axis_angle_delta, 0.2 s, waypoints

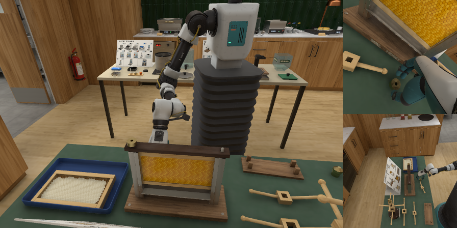R 422 -385 29, 0 0 -100, 98 -21 0, 37, tips 15 22 124, 24 73 126, 6 74 125, -10 40 65, -21 39 59. Base. Camera 1013 -395 599, -86 7 -50, 9 100 -2

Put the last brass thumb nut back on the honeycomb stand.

position: 0.1 0.0 -1.0; gripper: 2.9; thumb: 0.0 0.4 0.0; index: 0.0 -0.5 0.0; middle: 0.0 -0.4 0.0; ring: 0.0 0.0 0.1; little: 0.0 0.0 0.0
base: 0.0 -0.1 0.0
